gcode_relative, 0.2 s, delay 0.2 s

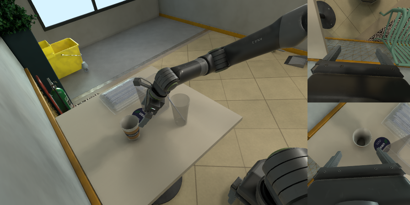R 544 -599 192, 37 -41 -84, -67 -74 6, 110. L 593 -95 267, 0 0 -100, 0 100 0, 110. Camera 789 -114 743, -39 -62 -68, -77 63 -13

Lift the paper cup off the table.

T1 G91 G1 X5.7 Y-9.1 Z-14.8 A-0.8 B-2.0 C-2.8 S110.0
